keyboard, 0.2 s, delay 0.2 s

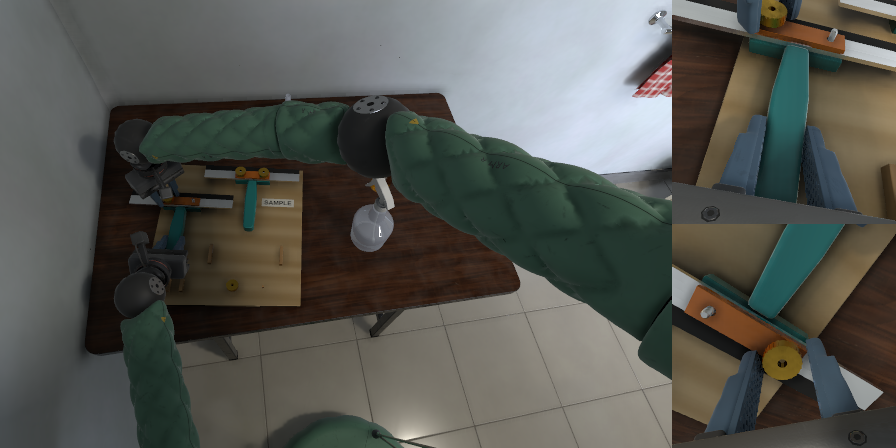R -319 856 507, 0 100 0, -69 0 -73, 34. L -287 877 396, 0 57 82, 100 0 0, 28. Base. Camera 906, 11 88 47, 99 -12 0

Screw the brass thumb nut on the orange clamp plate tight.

R> x34 L> x28
